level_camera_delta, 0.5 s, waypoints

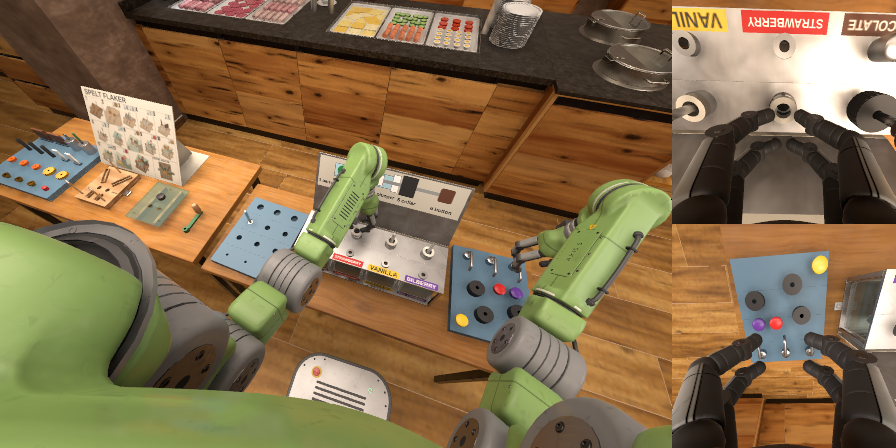R 494 599 263, 0 100 0, -95 0 32, 46, tips 18 -31 147, 18 31 146, -18 31 146, -18 -31 146. L 69 662 436, 0 100 0, -95 0 32, 20, tips 18 18 146, 18 -18 147, -18 -10 143, -18 11 143. Base. Camera 835, 0 84 55, 100 0 0

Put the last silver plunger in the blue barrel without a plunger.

R500500500500500500501t500500500i500501500m500501500r500499500 L440430519500500500506t500503500i500497500m500489503r500510503 B500500500
